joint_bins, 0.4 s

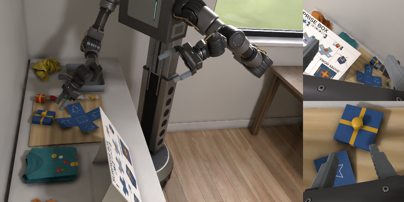R joints 25 6 -61 78 48 -72 -148, 576 -112 94, 59 -20 -78, -34 -94 -1, 53. L joints -24 66 54 139 -60 -3 -63, 436 413 505, 81 -40 -42, -29 -91 31, 110. Torso joints 912. Base. Camera 1304 975 1040, -68 -48 -56, -65 75 14

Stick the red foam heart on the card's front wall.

119 169 121 170 141 101 146 123 128 128 128 128 128 128 128 255 128 128 128 128
